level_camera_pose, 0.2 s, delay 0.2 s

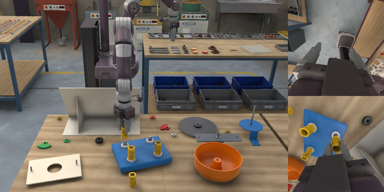R -81 771 1192, -1 100 0, -74 0 67, 31. L 212 581 2114, 0 100 0, 4 0 -100, 94. Base. Camera 914, 1 45 89, 100 -2 0
R480693548499600500426500567031 L553645779500600500504500400094 B500500500

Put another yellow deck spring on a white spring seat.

R480693548500600500426500567000
